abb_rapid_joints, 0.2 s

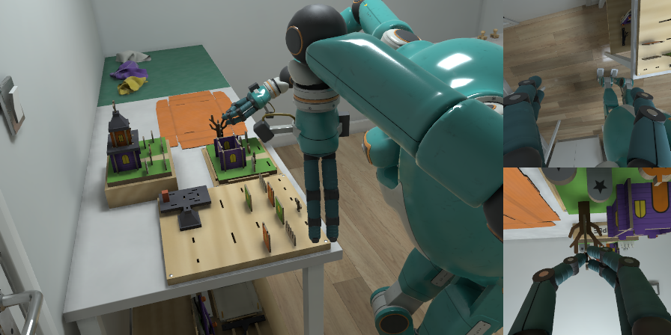R joints 128 117 -143 114 90 12 -91, 518 -451 102, 87 26 -42, -28 96 1, 0, tips 0 -10 145, 12 8 146, -12 7 147. L joints 92 101 -34 126 -57 107 -32, 329 308 272, 0 0 -100, 0 -100 0, 126, tips 0 75 145, 12 -74 147, -12 -74 147. Torso joints 425. Base. Camera 392 857 631, 4 -88 -48, -100 -1 -7
T_ROB_R: MoveAbsJ [127.9,116.8,-143.2,113.7,90.4,12.2,-90.9], vmax, fine, tool0;
T_ROB_R: g_MoveTo 0.0;
T_ROB_R: Set_thumb [0.0,-9.6,145.4];
T_ROB_R: Set_index [11.5,7.7,146.5];
T_ROB_R: Set_middle [-11.5,7.3,146.8];
T_ROB_L: MoveAbsJ [91.9,100.7,-34.0,126.5,-57.2,107.3,-31.5], vmax, fine, tool0;
T_ROB_L: g_MoveTo 126.1;
T_ROB_L: Set_thumb [0.0,75.1,145.4];
T_ROB_L: Set_index [11.5,-74.0,146.6];
T_ROB_L: Set_middle [-11.5,-74.0,146.6];
Set_torso [424.9];
Set_base [0.0,0.0,0.0];

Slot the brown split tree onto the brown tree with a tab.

T_ROB_R: MoveAbsJ [127.9,116.4,-143.6,113.6,91.1,12.7,-91.5], vmax, fine, tool0;
T_ROB_R: Set_thumb [0.0,-3.4,142.9];
T_ROB_R: Set_index [11.5,3.6,144.8];
T_ROB_R: Set_middle [-11.5,2.7,144.8];
Set_base [-0.2,-0.3,0.0];
